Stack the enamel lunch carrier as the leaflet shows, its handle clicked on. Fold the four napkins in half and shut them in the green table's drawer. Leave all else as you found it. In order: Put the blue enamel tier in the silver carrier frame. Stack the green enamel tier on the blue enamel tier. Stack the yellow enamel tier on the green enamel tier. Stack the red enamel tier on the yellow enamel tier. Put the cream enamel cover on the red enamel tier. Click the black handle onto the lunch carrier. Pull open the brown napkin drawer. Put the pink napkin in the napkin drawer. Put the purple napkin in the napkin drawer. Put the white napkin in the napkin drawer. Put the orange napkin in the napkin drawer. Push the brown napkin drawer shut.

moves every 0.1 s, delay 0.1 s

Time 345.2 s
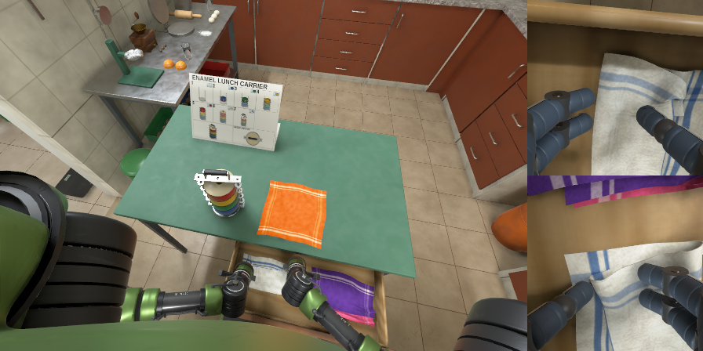C558 R526738279499600498477498403039t500472645i512528646m488528646e578651206 L481733275500600501523499597034t500526646i512475647m488475647e398644251

R500502496t500492501i500504500m500503500
R500502496t500490501i500505500m500504500
R500502496t500490500m500504500
Rt500490500i500504500m500504500
R501502497t500491500i500503500m500504500
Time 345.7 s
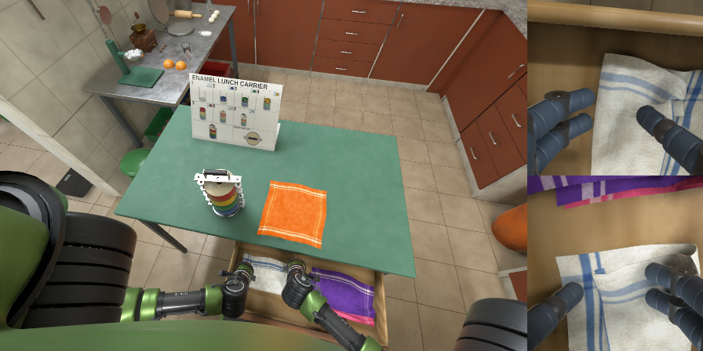C558 R527736278499600498478498402053t500463645i512533646m488533646e582648206 L482730275500600501522499598034t500526646i512475647m488475647e399642250

R501502496t500491500i500505500m500505500
R500501496500500500500t500493501
R500501496
Rt500498501
Rt500506500i500495500m500495500
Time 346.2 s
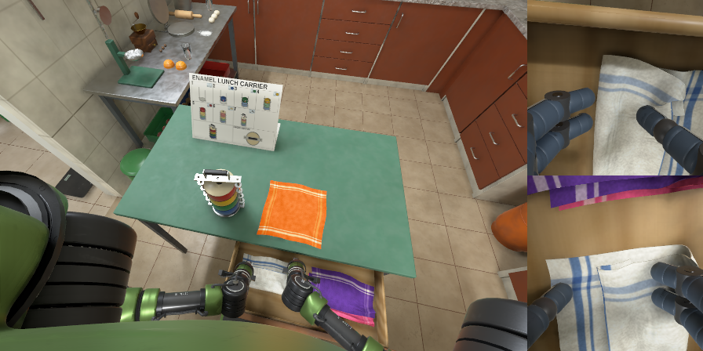C558 R526738277499600498477498403064t500456646i512537646m488537646e581650206 L481733275500600501523499597034t500526646i512475647m488475647e398644251

Rt500519497i500486498m500486498
Rt500532492i500477495m500477495
Rt500531491i500476494m500477494
Rt500519495i500484497m500484497
Rt500479506i500519504m500519504
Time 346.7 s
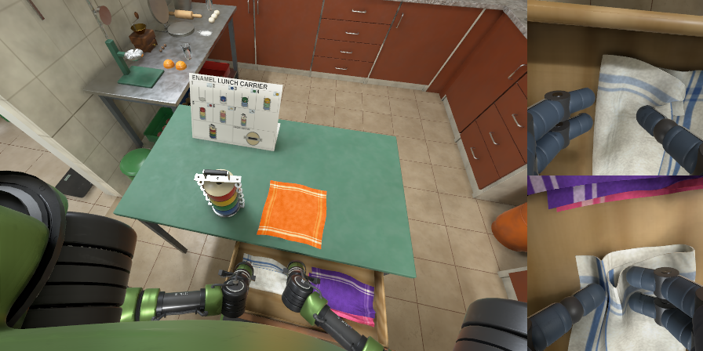C558 R526738276499600498477498403006t500489638i512512641m488513641e581650206 L481733275500600501523500597034t500526646i512475647m488475647e398644251

Rt500472507i500525505m500525505
hold
Rt500488502i500513501m500512501
Rt500493501i500508500m500504500
Rt500494501i500506500
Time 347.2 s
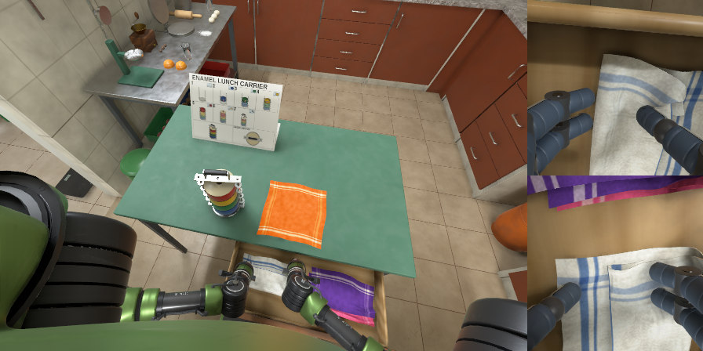C558 R526738276499600498477498403058t500463645i512538647m488538647e581650206 L481733275500600501523499597034t500526646i512475647m488475647e398644251

Ri500501500
Ri500498500
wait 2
Rt500499500
R501499499
R501496499500500500500
R500493499501500499500
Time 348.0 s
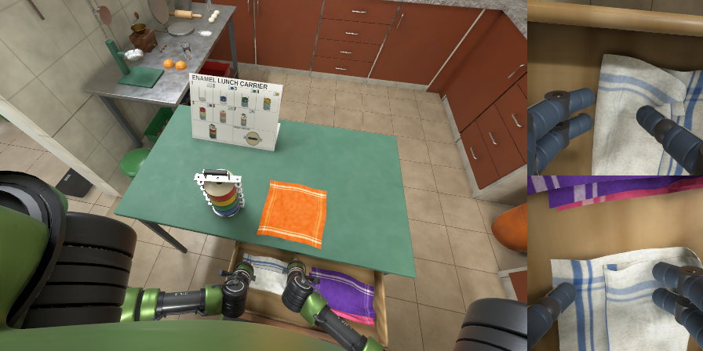C558 R526738276499600498477498403061t500459646i512538646m488538646e581650206 L481733275500600501523499597034t500526646i512475647m488475647e398644251

R500491499502500499500t500502500
R499491497t500503500i500497500m500497500
R499493494t500516497i500488498m500488498
R497494492t500502500i500499500m500499500
R497495491t500513498i500490499m500490499
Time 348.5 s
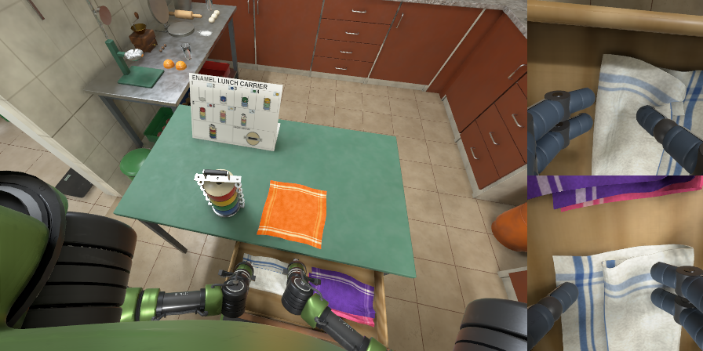C558 R525735275500600500477500403048t500467645i512532646m488532646e584649206 L481733275500600501523500597034t500526646i512475647m488475647e398644251

R497495490t500498501i500501501m500501501
R497496489
R497497489t500498501i500501501m500501501
R497498489
R497498489t500503500i500497500m500497500
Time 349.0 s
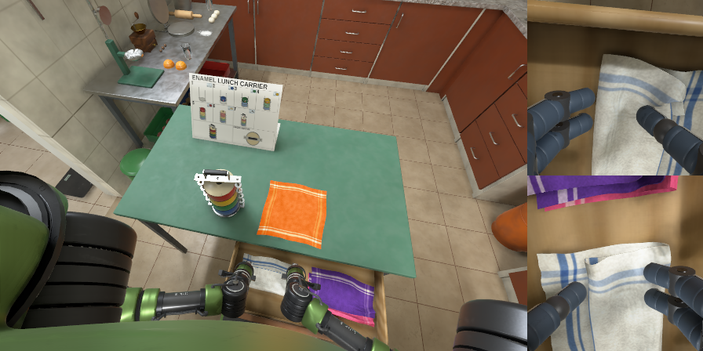C558 R524733271500600500477500403046t500468645i512531647m488531647e587649208 L481733275500600501523500597034t500526646i512475647m488475647e398644251

R497499489t500514497i500489498m500489498
R497499488t500502500i500498500m500498500
R497500488t500513497i500489498m500490498
R497500489t500497502i500501501m500501501
R497500490t500504499i500496499m500496499
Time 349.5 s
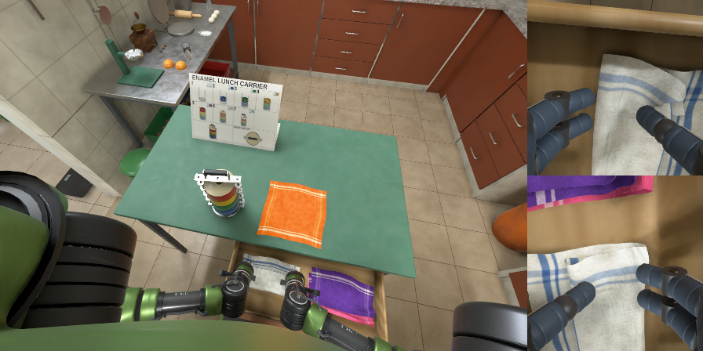C558 R523733266500600500477500403028t500478644i512523646m488523646e591648212 L481733275500600501523500597034t500526646i512475647m488475647e397644251

R497500491t500495502i500503501m500503501
hold
R499500496
hold
R500500499
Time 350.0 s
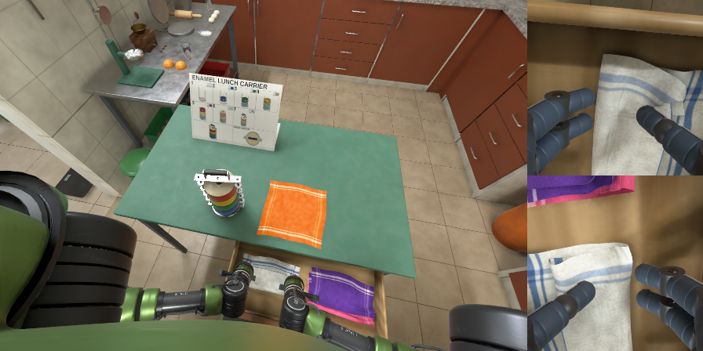C558 R522733264500600500477500403033t500475646i512524647m488525646e592648214 L481733275500600501523500597034t500526646i512475647m488475647e397644251

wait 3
R500501499501500500500 L500501499
R499504499 L500503498
R499506498502500500500 L499506497501500500500
R499508498 L499508497502500500500
R499508497502500500500 L500508497
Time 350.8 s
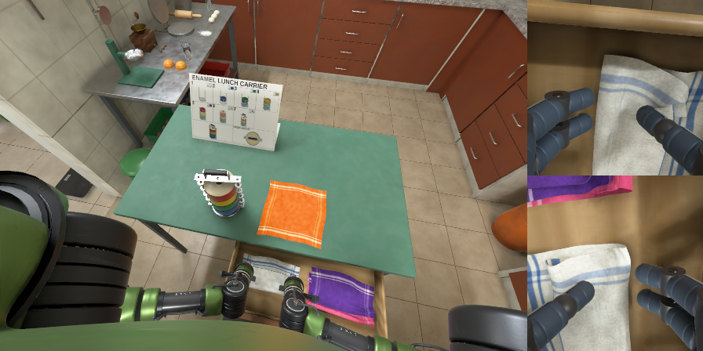C558 R521734263500600501477501403033t500474646i512525647m488525646e592648215 L481734275500600501523499597034t500526646i512475647m488475647e398644253

R499508498 L500508498
R499507499 L500507499
R500506499 L500506499
R500506499 L500506499
R500506499 L500506499
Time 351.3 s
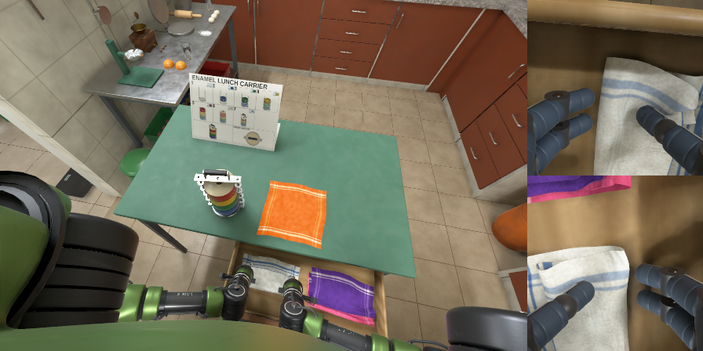C558 R521737263500600503477503403033t500474646i512525647m488525646e592649217 L481737274500600502523498597034t500526646i512475647m488475647e399645254

R500505500 L500505500
R500504500 L500504500
hold
Li500499500
Rt500499500
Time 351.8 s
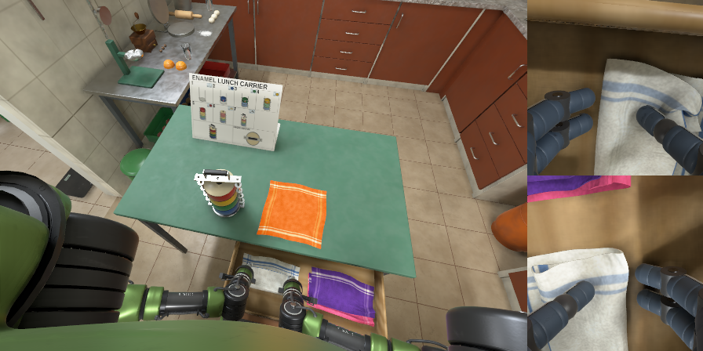C558 R523736263500600502478502402033t500474646i512524646m488525646e593646218 L482736274500600502522498597034t500526646i512476647m488475646e401643253

Ri500501501
Rm500501501
Ri500502501
hold
Rt500505500i500496501m500496501 Lt500495500i500504500m500505500
Li500505500
Rt500505500i500496500m500496500 Lt500495500
Rt500505500i500495500m500495500 Lt500495500i500505500m500505500
